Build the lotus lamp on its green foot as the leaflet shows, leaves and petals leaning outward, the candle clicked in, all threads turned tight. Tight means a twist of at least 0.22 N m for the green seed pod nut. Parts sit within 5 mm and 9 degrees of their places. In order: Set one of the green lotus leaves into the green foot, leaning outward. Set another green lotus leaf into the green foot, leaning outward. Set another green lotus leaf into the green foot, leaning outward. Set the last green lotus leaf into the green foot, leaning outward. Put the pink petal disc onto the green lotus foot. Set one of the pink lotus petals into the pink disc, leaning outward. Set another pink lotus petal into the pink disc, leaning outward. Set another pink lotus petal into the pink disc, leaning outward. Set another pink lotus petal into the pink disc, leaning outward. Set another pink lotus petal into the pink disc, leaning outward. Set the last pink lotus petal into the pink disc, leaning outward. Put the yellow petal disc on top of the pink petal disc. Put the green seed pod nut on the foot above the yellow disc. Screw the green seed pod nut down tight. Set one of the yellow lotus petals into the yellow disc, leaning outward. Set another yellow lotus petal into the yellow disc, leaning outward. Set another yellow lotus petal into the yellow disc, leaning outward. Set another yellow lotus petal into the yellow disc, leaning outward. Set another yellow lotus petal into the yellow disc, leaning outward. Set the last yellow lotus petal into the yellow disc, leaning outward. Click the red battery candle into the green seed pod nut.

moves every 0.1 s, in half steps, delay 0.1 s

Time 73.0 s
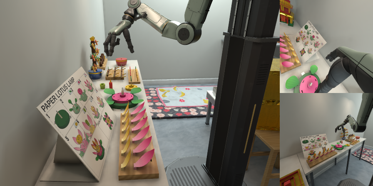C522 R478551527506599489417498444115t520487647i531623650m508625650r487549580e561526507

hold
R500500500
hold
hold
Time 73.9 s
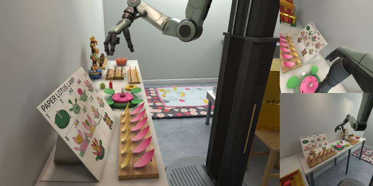C522 R479550525507599490420499439112t520490648i530618651m508623650r487549580e562522505

R522522431510462502500m501489500
R521524430510460502500t500506501i500495499m501489500
R521524430510460502500t500503499i500493500m500489500
R523524429508460502500t500502498i500491500m500489500
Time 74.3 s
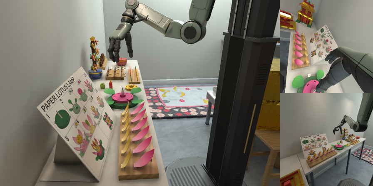C522 R483555511507600500440505420089t520502651i531611651m508610650r487549580e565524500

R523522429508458502500t500505499i500491500m500489500
R523524429508458502500t500508499i500491499m500489499
R523524429508460502500t500510500i500491500m500489500
R524524430507460501500t500511500i500490500m500489500
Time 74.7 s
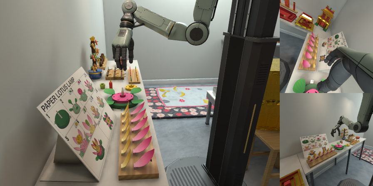C522 R488561495504599510468511406071t520507649i531599650m508596650r487549580e569525495

R524524430505458502500t500511500i500489500m500489500
R524524430506458503500t500510500i500489500m500489500
R524524430506458503500t500510500i500489500m500489500
R524524430505458504500t500510500i500489500m500495500
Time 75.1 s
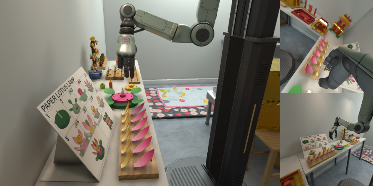C522 R493566480498599517499517401045t520520649i531586650m508582650r487549580e573525492

R524524430505456504500t500511500i500494500m500496500
R522524431504456503500t500511500i500495500
R522524431504458503500t500502499i500497499m500497499
R522524431504458503500t499500500i500498500m500499500
